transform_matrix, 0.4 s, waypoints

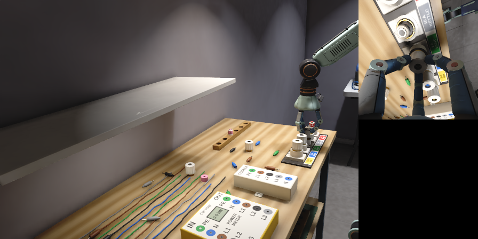R 345 100 85, 0 0 -100, -63 77 0, 30, tips 0 -23 146, 19 11 146, -20 13 146. Base. Camera 100 1254 514, 59 -75 -30, -80 -60 -9
matrix: -0.774 -0.633 0.001 0.345 -0.633 0.774 0.004 0.100 -0.003 0.002 -1.000 0.085; gripper: 0.030; thumb: 0.000 -0.023 0.146; index: 0.019 0.011 0.146; middle: -0.020 0.013 0.146
base: 0.000 0.000 0.000

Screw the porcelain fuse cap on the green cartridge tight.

matrix: -0.980 0.201 0.004 0.345 0.201 0.980 0.007 0.100 -0.002 0.008 -1.000 0.086; gripper: 0.014; thumb: 0.000 -0.005 0.138; index: -0.003 -0.002 0.133; middle: 0.002 -0.001 0.133
